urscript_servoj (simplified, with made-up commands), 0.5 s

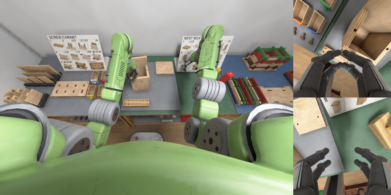R joints 15 17 75 13 131 134 -140, 584 -327 213, 0 1 -100, -25 -97 -1, 64, tips 18 -40 146, 18 40 146, -18 40 146, -18 -39 146. L joints -13 -15 97 33 115 154 -108, 494 106 234, 1 0 -100, 56 -83 0, 3, tips 19 9 147, 18 -10 147, -18 -5 146, -18 7 146. Torso joints 792. Base. Head 0 65. Camera 95 -1 777, 42 0 -91, 0 -100 0
right: servoj([0.2551, 0.2903, 1.3167, 0.2345, 2.2842, 2.3342, -2.4369])
right: rq_move(125)
right: set_thumb([0.018, -0.040, 0.146])
right: set_index([0.018, 0.040, 0.146])
right: set_middle([-0.018, 0.040, 0.146])
right: set_ring([-0.018, -0.039, 0.146])
left: servoj([-0.2185, -0.2581, 1.6886, 0.5830, 2.0050, 2.6817, -1.8870])
left: rq_move(249)
left: set_thumb([0.019, 0.009, 0.147])
left: set_index([0.018, -0.010, 0.147])
left: set_middle([-0.018, -0.005, 0.146])
left: set_ring([-0.018, 0.007, 0.146])
set_torso([0.792])
set_base([0.000, 0.000, 0.0000])
set_head([-0.0006, 1.1355])

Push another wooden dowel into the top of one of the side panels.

right: servoj([0.2559, 0.2831, 1.3134, 0.2408, 2.2894, 2.3275, -2.4330])
right: set_thumb([0.019, -0.041, 0.147])
right: set_middle([-0.018, 0.041, 0.146])
right: set_ring([-0.018, -0.040, 0.146])
left: servoj([-0.2806, 0.1575, 1.5972, 0.3002, 1.8990, 2.8071, -2.0624])
left: rq_move(255)
left: set_thumb([0.019, 0.002, 0.144])
left: set_index([0.018, 0.000, 0.142])
left: set_middle([-0.018, 0.005, 0.142])
left: set_ring([-0.018, -0.001, 0.142])
set_torso([0.796])
set_base([0.000, 0.000, -0.0001])
